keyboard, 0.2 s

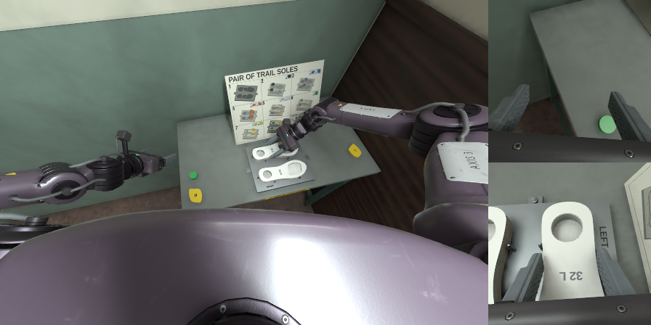R 118 628 381, -68 71 -19, -27 0 96, 57. L -303 517 295, 16 72 68, 98 -1 -22, 86. Base. Camera 1533, 0 89 45, 100 0 0

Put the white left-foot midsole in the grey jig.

R> z15
